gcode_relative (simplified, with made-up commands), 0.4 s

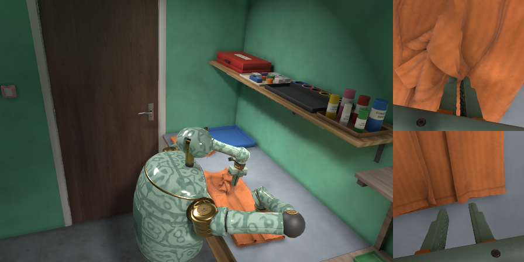R 456 -132 88, 23 0 -97, 97 1 23, 32. L 524 315 37, -17 0 -99, 99 1 -17, 7. Base. Camera -287 -1055 1107, 33 85 -42, 94 -34 5

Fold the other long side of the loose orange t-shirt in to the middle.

T2 G91 G1 X0.7 Y0.1 Z-0.7 A0.0 B0.0 C0.0 S3.9
